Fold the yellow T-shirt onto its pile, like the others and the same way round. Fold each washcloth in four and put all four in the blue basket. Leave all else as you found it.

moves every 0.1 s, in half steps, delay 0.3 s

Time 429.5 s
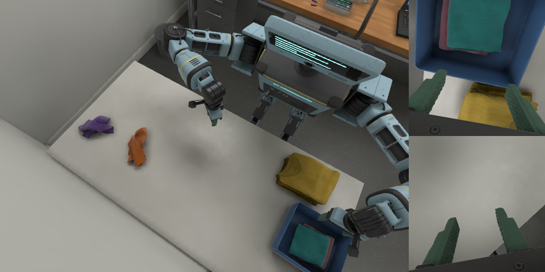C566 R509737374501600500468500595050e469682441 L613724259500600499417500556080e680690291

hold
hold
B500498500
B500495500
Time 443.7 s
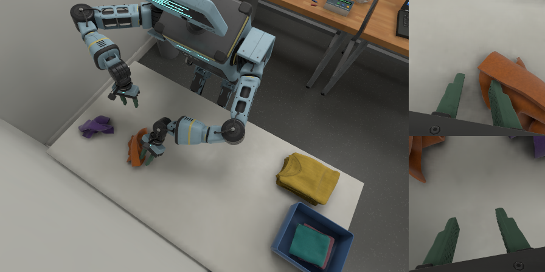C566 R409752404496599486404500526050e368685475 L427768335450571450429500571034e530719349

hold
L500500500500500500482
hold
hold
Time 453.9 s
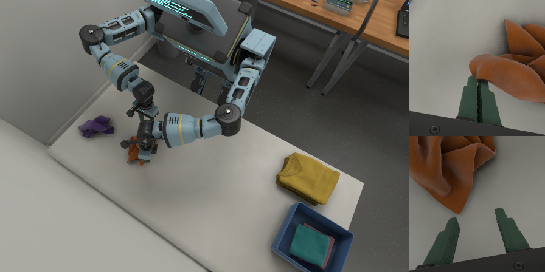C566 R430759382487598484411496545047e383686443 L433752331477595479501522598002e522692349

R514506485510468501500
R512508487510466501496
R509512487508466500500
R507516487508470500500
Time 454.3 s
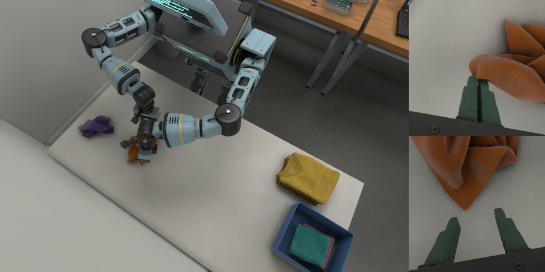C566 R433759379490599489403493521047e386687440 L433752331477595479501522598002e522692349

R507518487508472500500
R507518490508474500500
R504516493506478500500
R503514494503482500500
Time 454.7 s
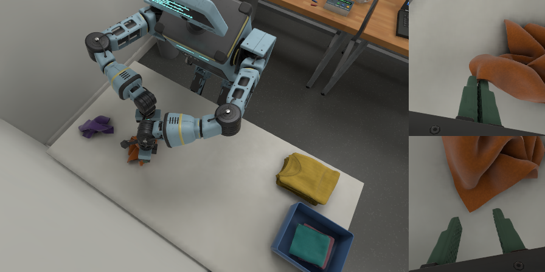C566 R435762376492600494400492496043e389690436 L433752331477595479501522598002e522692349

R501508496503490500500
hold
hold
R500500500
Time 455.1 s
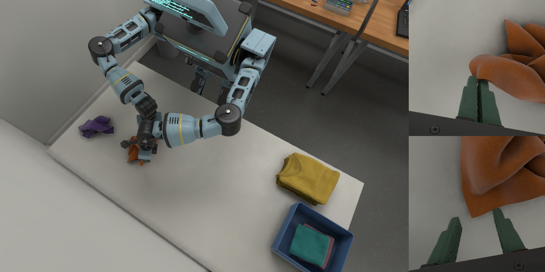C566 R436765374493600498403493479043e392692433 L433752331477595479501522598002e522692349

R500502500
R499510499
R498520496
R498526496
R497526497497500500500
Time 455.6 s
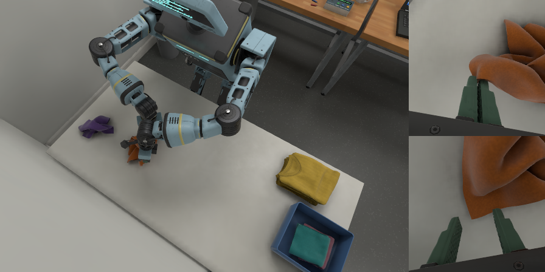C566 R437766374493600498403493477043e392693433 L433752331477595479501522598002e522692349

R499522499e501504499
R500516500
R500508500
hold
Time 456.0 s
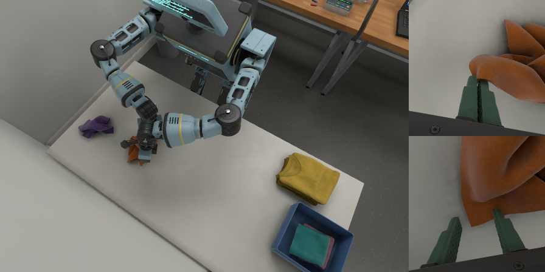C566 R436771373493600498403493477043e392696432 L433752331477595479501522598002e522692349

hold
hold
hold
R500504500
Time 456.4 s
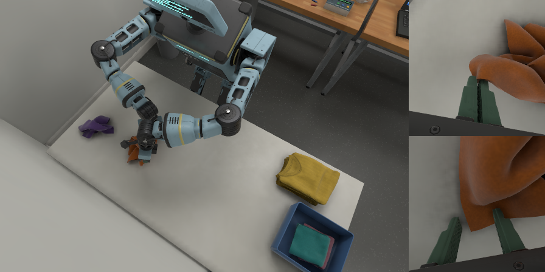C566 R436773373493600497403493478043e393696432 L433752331477595479501522598002e522692349

R500506500
R500506500
R500506500
R500506500
R499508499500500500495
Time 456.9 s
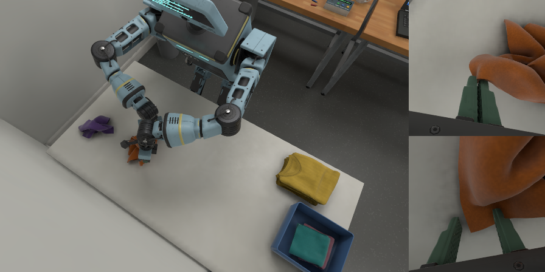C566 R436774373493600497403493478043e393696432 L433752331477595479501522598002e522692349

R496508499
R493508499500500500495
R493506499
R493506499501500501493
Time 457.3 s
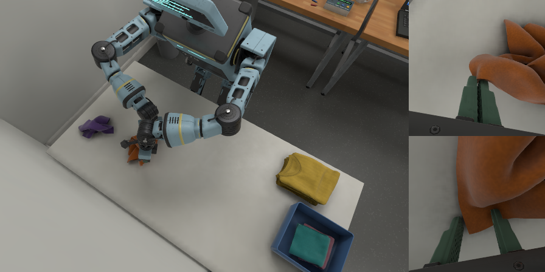C566 R436774373493600497403493477039e393697432 L433752331477595479501522598002e522692349

R493506499
R494506500500500500496
hold
R494506500501500499495
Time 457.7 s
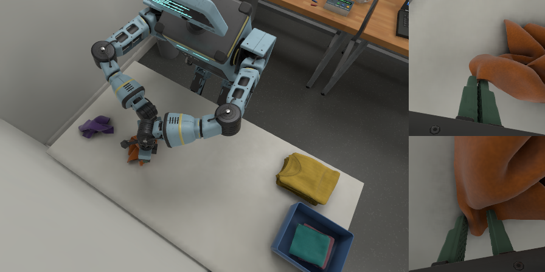C566 R435774373493600498403493477027e393697432 L433752331477595479501522598002e522692349

R493506499
R494506500500500500495
R494506500
R496506502500500500496
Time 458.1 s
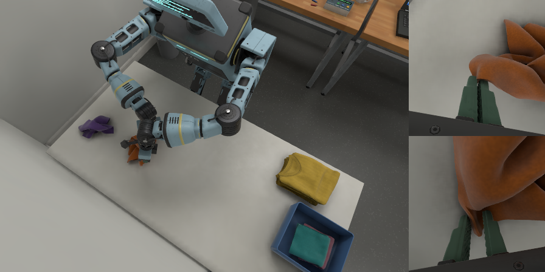C566 R434774373493600498403493477018e392697433 L433752331477595479501522598002e522692349

R494506500
R494506500503502500497
R494506500
R497508500500500500500
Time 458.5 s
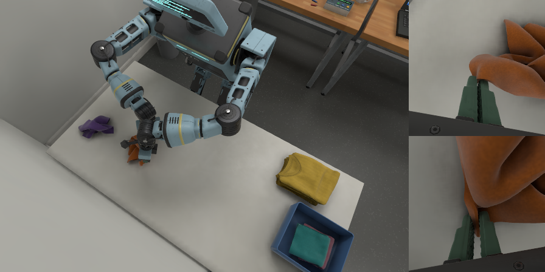C566 R434774373493600497403493477009e392697433 L433752331477595479501522598002e522692349

R497506500
hold
R497508500500500500490
hold
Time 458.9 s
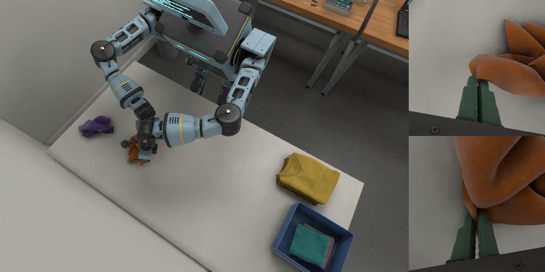C566 R433774372493600497403493478006e392697433 L433752331477595479501522598002e522692349

hold
R499506501
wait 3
R497492500501500499509 L503494500500504497500
R499478501503498497490 L507488498501508496500
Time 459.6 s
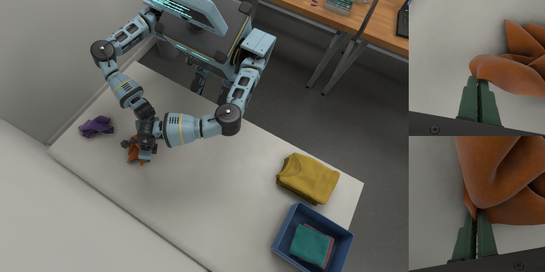C566 R433774372493600497403492478004e392697433 L433752331477595479501522598002e522692349

R499464501501496496500 L510482501500510494500
R499458501500496497500 L514480502501512493500
R497452503500496497500 L516476504501512493500
R499450504501496496500 L519476504500514492500
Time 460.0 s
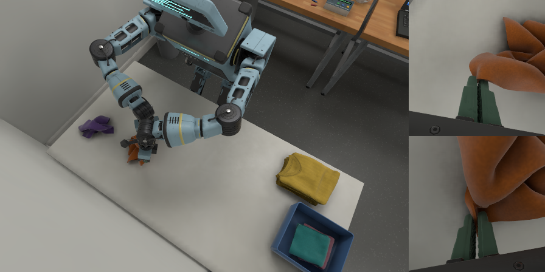C566 R433771373494600498403494476004e391696434 L434750331479596480505521598002e522692349

R497446506503494497500 L521472506501514490500
R496444510501492499500 L524468509503516491500
R496438513499492499500 L529464513503516491500
R495434517500490500500 L536462517503516491500e527472495
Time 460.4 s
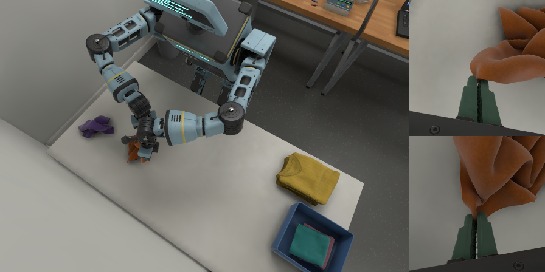C566 R432760373497600498404496473004e389691436 L438745332483597482516521596002e524689349

R494430521500490500500 L540456521503518491500e532468495
R495432523500490500500e495478514 L545456522503518491500e535472494
R498434523500490500500e491462524 L545456525503518491500e537474496
R499440524500488500500 L546458527503518491500e535474497
